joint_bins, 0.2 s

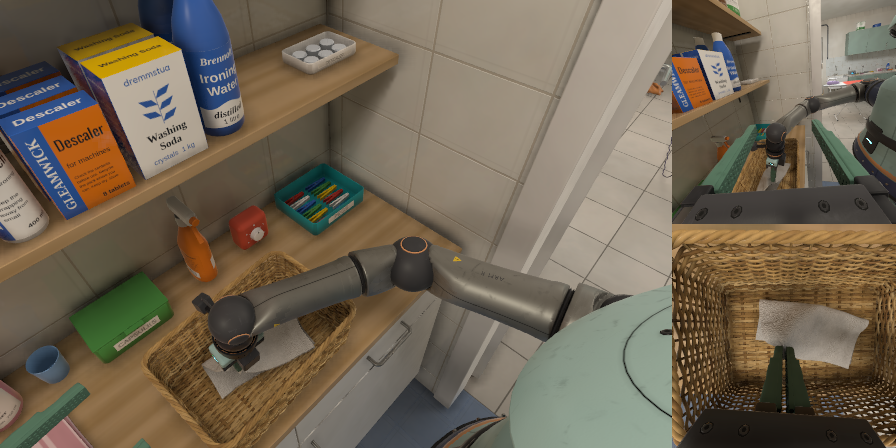R joints 82 -7 -86 61 -112 87 71, 512 74 976, 22 -3 -98, -5 -100 2, 4. L joints 35 52 14 102 -48 86 -37, 388 256 1314, 19 -98 -7, -98 -18 -4, 80. Torso joints 413. Camera 141 200 1725, 48 -49 -73, -72 -69 -1

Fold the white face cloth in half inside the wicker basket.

126 125 126 122 125 125 131 0 128 128 128 128 128 128 128 255 128
